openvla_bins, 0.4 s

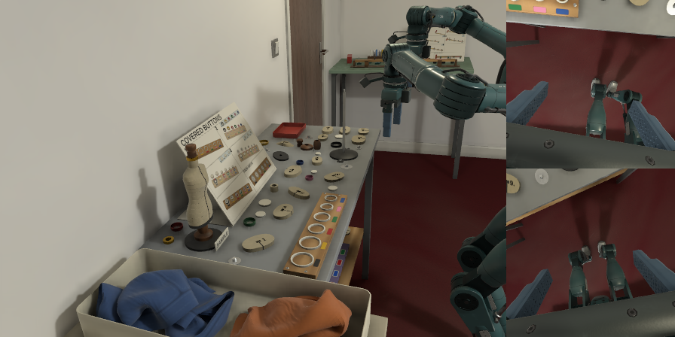R 553 -307 1454, 7 91 40, 50 -38 78, 110. L 412 -126 1249, 8 91 40, 50 -38 78, 110. Base. Camera 661, -8 -91 -40

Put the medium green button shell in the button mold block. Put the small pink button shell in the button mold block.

128 128 128 128 128 128 255 128 128 128 128 128 128 255 139 169 118
